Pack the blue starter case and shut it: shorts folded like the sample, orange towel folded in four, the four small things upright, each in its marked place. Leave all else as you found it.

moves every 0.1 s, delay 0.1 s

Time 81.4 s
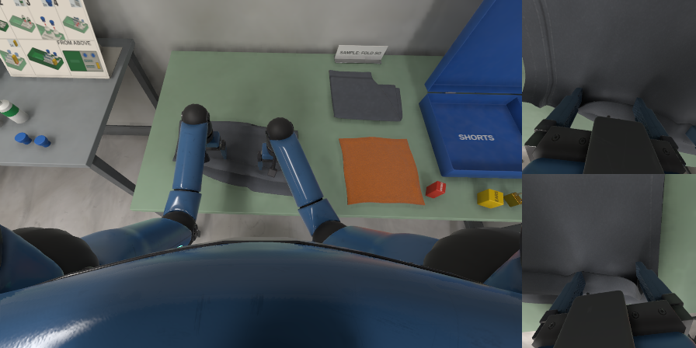C566 R515693344500600501600500499094e548645271 L456693355500600500600500499094e451644276 E500566

R500500483 L500500484
R500500489 L500500489
hold
hold
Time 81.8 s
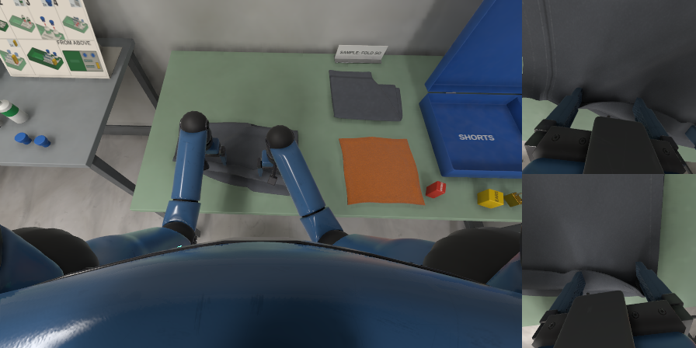C566 R515693340500600501600500499094e549646268 L456693351500600500600500499094e451645271 E500566

hold
hold
hold
R500501498 L500501499
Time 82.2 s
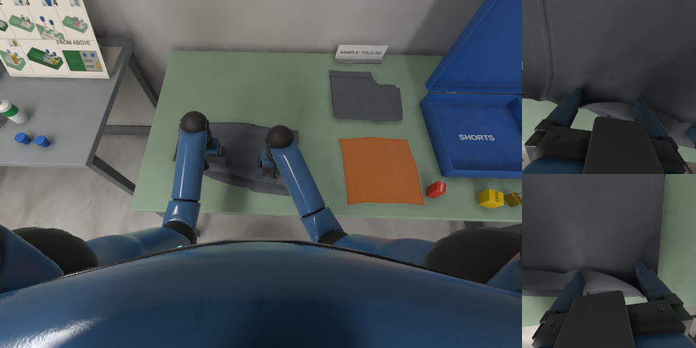C566 R515693339500600501600500499094e549646267 L456693350500600500600500499094e451645271 E500566

R500503497 L500502497
R500502493 L500502492
R500500488 L500501488
R500500486 L500499487
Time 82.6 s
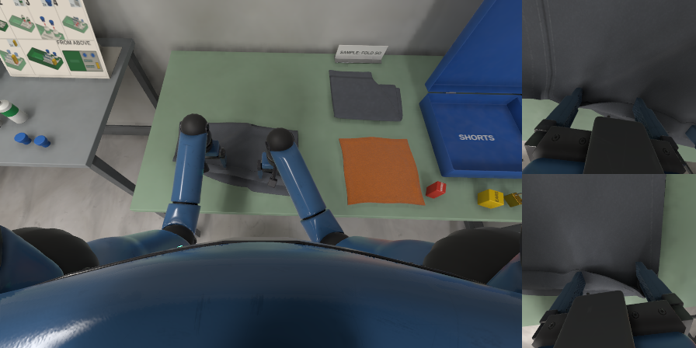C566 R515694336499600501600501499094e550646264 L456694347500600500600500499094e451646268 E500566

R500500486 L500499486
R500500486 L499500486
R500500487 L499500486
R499500487 L500500487
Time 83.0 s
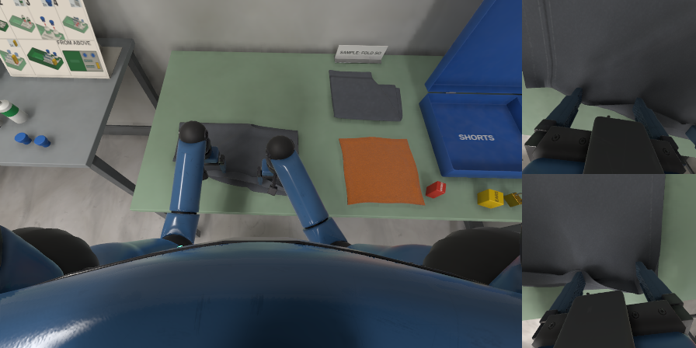C566 R515694331499600501600501499094e552647260 L456694341500600500600500500094e451647262 E500566

R499500487 L500500488
R500500492 L500500492
hold
hold
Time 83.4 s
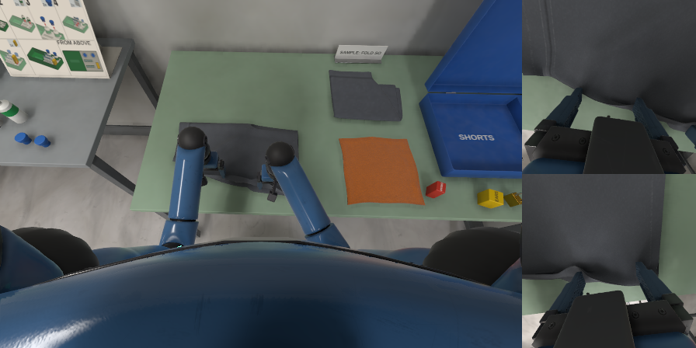C566 R515694327499600501600501499094e553648257 L456694338500600500600500500094e451647259 E500566

hold
hold
hold
R500500498 L501500499
